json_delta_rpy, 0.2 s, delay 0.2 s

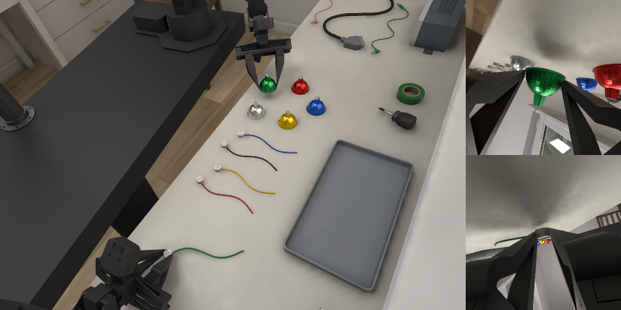R 324 -150 772, 7 84 -54, -99 10 3, 16. L 345 363 792, 40 -73 -56, 87 49 -2, 49. Camera 602 -264 1366, -34 51 -79, 90 41 -12

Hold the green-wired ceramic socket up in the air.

{"right": {"position": {"x": 3.1, "y": 4.8, "z": 21.5}, "rotation": {"roll": 0.7, "pitch": 0.9, "yaw": 0.4}, "grip": 0.09}, "left": {"position": {"x": 2.1, "y": -23.1, "z": 37.7}, "rotation": {"roll": 2.3, "pitch": -8.4, "yaw": -6.5}, "grip": 0.59}}
